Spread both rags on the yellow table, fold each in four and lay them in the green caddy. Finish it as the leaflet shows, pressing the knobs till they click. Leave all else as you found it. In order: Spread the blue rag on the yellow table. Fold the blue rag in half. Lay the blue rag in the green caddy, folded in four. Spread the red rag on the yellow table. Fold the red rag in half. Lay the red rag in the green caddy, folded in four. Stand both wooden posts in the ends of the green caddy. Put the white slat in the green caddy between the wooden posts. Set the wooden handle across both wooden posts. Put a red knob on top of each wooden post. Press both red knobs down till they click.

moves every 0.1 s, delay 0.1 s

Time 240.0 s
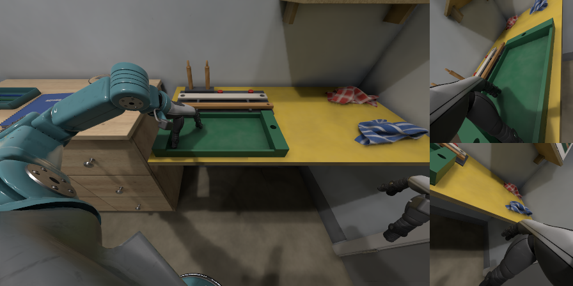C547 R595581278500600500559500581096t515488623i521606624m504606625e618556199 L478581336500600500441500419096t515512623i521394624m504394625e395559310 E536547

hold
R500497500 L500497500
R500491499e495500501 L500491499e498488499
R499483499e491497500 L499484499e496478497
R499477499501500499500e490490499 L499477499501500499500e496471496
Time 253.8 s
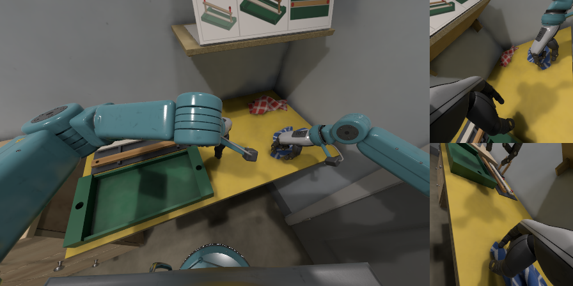C552 R563616327500600500418500558018t515524624i515570625m506544574e625568256 L505585313500600500475500403023t515480624i515426626m506456574e428554299 E498552

Ri500501501
Rt501500501
R501507499i500502501
hold
Rt500503500i499499500
R500506500t500505500i499496500
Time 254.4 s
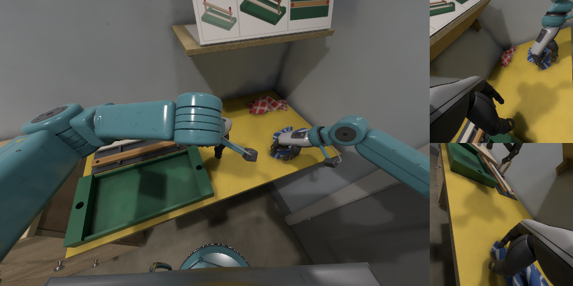C552 R563616327500600501418499558018t515524624i516569625m506544574e625569256 L505585313500600500475500403023t515480624i515426626m506456574e428554299 E498552

R499505501t500506500i500496500
R498505502i500496500
R498505502t500507499i500495500
R498505501t500508499i500496500
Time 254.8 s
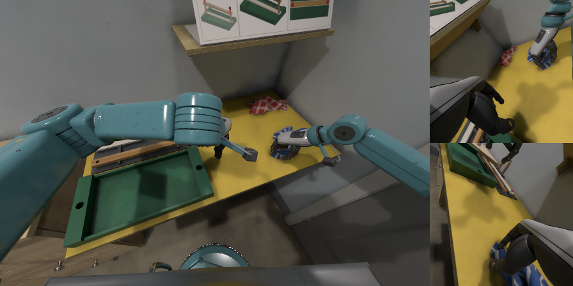C552 R563616328500600500418500558014t515525625i515565625m506544574e625569257 L505585313500600500475500403023t515480624i515426626m506456574e428554299 E498552

R497505501i500496500
R498505501t500505500i500496500
R498505501t500505500i500496501
R498505501t500506500i500496501
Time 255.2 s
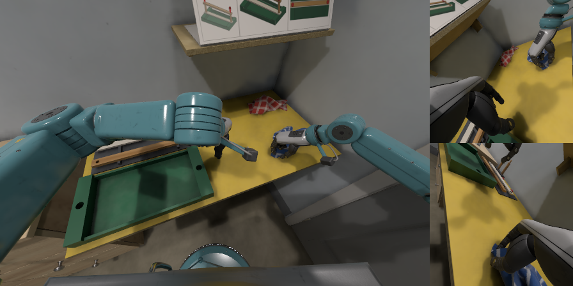C552 R562616328500600501418499558007t515530625i516560625m506544574e624570258 L505585313500600500475500403023t515480624i515426626m506456574e428554299 E498552

R497505501t500507499i500495500
R498505500t501506500i501494500
R498505500t500505500i500495500
Rt500505500i501495499
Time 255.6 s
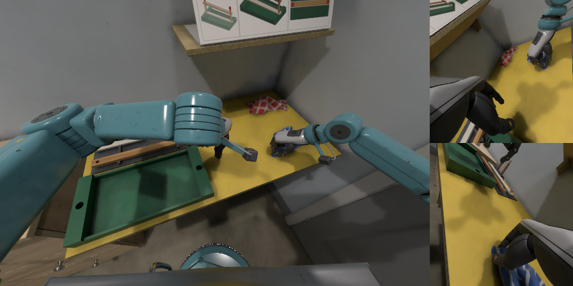C552 R561616329500600501418499558000t515537625i516553626m506544574e623571259 L505585313500600500475500403023t515480624i515426626m506456574e428554299 E498552

Rt500507499i501495498
Rt501508499
Rt501505498i501497499
Rt501509497i501493498m500500499
R500504500t502513495i502489496m500500497 L500500501
R501498498i502488496 L500498503500499497500
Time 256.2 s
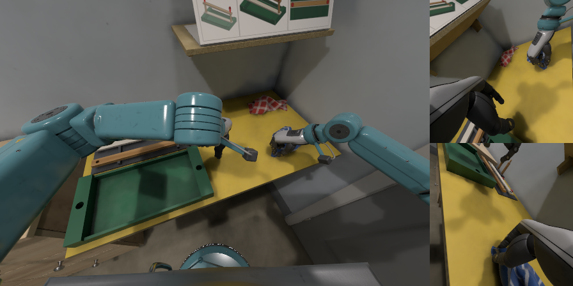C552 R561616329500600501418500558000t515537625i517552626m506544574e623571259 L505585313500600500475500403023t515480624i515426626m506456574e428554299 E498552

R502488497t502514495m500500497 L499496505499497494500
R504471497m500500497 L498494508499495490500
R504458497m500500497 L497491511499493486500
R502452497500499500500t501515496i501489496m500500497 L497490513499492484500
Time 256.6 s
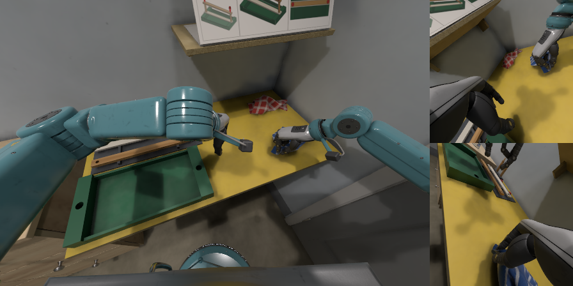C552 R562608328500600500418500558000t515537625i518551625m506544570e624568259 L505583315511599499480502402023t515480624i515426626m506456574e425555298 E498552

R499451498499498500500m500500497 L497490514499492484500
R496451500499497500500m500500497 L498491514499492484500
R493451501500497500500t502515495m500500497 L498491513498492483500
R492451502500496500500i502488495m500500497 L498491513498492483500
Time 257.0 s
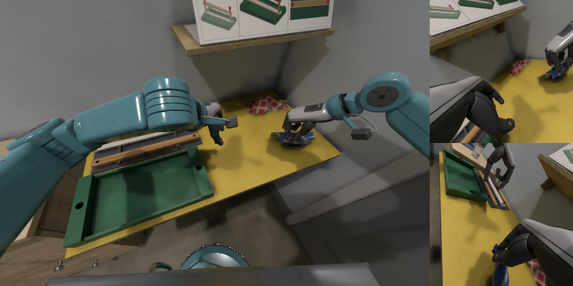C552 R561587327500600500417500555000t514538625i517551626m506544566e625562263 L505578321535594500492503400023t515480624i515426626m506456574e418560295 E498552

R491451502500496500500m500501498 L497491513499492484500
R491452502500496500500m500501498 L498491513499492484500e488510491
R491452502500496500500 L498491512499493484500e489509492
R491452502499497500500 L498493509499494488500
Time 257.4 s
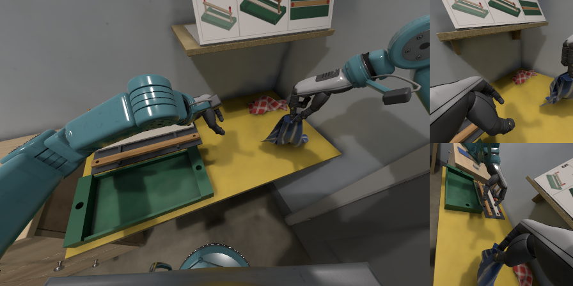C552 R557566328500600501414500550000t514540625i516553626m506545563e621557273 L505574327556583503505501400023t515480624i515426626m506456574e413565291 E498552

R491452502499497500500 L499496506500496492500
R491451502500496500500 L500498503500498496500
R491451502500496500500
R491453502500497500500e486465517
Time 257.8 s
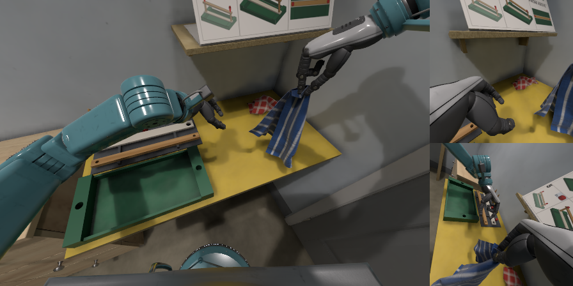C552 R553545329500600500411500546000t514540625i516553626m506545563e614548285 L504571329564577506510500400023t515480624i515426626m506456574e411567289 E498552

R491456502500497500500e489463511
R494465501500497500500e493468505
R496477500e497477501
R498490501e500489499 L500501500
